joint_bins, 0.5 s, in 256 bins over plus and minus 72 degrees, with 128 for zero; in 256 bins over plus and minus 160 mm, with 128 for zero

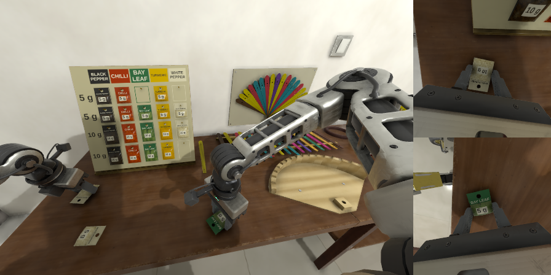R joints 111 46 -125 135 -93 66 -16, 301 -164 18, 0 0 -100, 98 19 0, 45. L joints 81 45 -87 85 -101 66 13, 568 216 23, 30 -16 -94, -47 -89 0, 45. Torso joints 325. Base. Camera 122 -37 420, 77 -35 -53, -41 -91 0

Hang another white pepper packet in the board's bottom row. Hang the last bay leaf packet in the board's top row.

142 132 136 126 142 138 129 96 136 122 124 140 119 128 102 97 129 128 128 128
